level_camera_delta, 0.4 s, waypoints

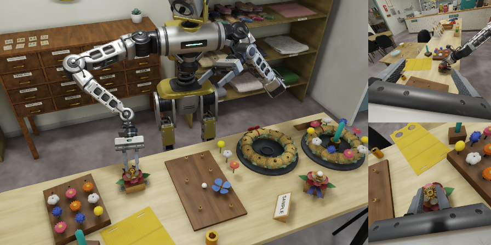R -200 873 814, 11 69 -71, -99 -1 -16, 29. L 100 584 977, -69 29 -66, -55 37 75, 110. Base. Camera 975, 0 62 78, 100 0 0

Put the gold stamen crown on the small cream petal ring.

R499508501500500500496 L500500500 B500500500
